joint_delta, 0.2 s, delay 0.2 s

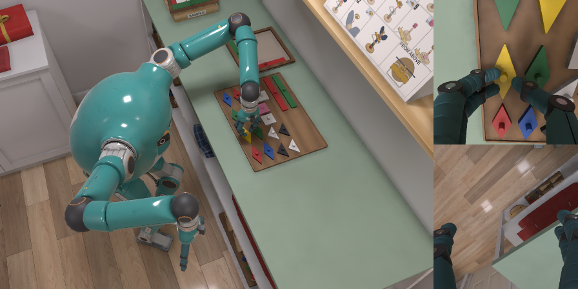R joints 37 124 8 91 -56 104 106, 407 -452 247, 0 0 -100, 0 100 0, 126, tips 0 -75 146, 12 74 147, -12 74 147. L joints 131 68 -96 117 -75 76 110, 450 140 44, 0 0 -100, 81 59 0, 14, tips 0 16 145, 12 -15 146, -12 -15 146. Torso joints 373. Base. Camera 620 -884 1443, -16 54 -82, 96 26 -1

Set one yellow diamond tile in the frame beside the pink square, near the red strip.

R500500500500500500500500 L486495495503483487506486t500492500i500507500m500507500 B500500500
